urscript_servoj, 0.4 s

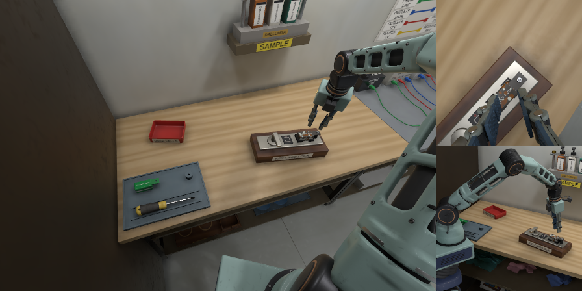R joints 32 48 36 86 -37 47 30, 639 -97 157, 19 -3 -98, -24 -97 -1, 29. Torso joints 405. Base. Head 12 51. Camera -6 150 735, 61 13 -78, 21 -98 0
servoj([0.5657, 0.8343, 0.6301, 1.5025, -0.6513, 0.8120, 0.5223])
rq_move(202)
set_torso([0.405])
set_base([0.000, 0.000, 0.0000])
set_head([0.2105, 0.8910])

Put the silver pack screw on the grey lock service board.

servoj([0.5783, 0.9170, 0.6165, 1.4181, -0.6829, 0.7939, 0.4330])
set_head([0.2081, 0.8899])
